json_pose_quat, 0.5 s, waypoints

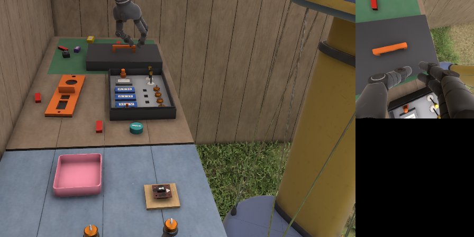R 431 -653 921, -33 -11 -94, -74 65 18, 14, tips 0 -19 176, 15 18 179, -15 18 178. Base. Camera 1038 614 1412, -48 -71 -52, -85 52 7
{"arm": {"position": [0.431, -0.653, 0.921], "rotation": [0.175, 0.419, -0.891, -0.020], "gripper": 0.014, "thumb": [0.000, -0.019, 0.176], "index": [0.015, 0.018, 0.179], "middle": [-0.015, 0.018, 0.178]}, "base": [0.000, 0.000, 0.000]}

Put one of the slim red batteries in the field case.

{"arm": {"position": [0.408, -0.839, 0.917], "rotation": [0.346, 0.551, -0.757, 0.062], "index": [0.015, 0.017, 0.178], "middle": [-0.015, 0.017, 0.178]}}
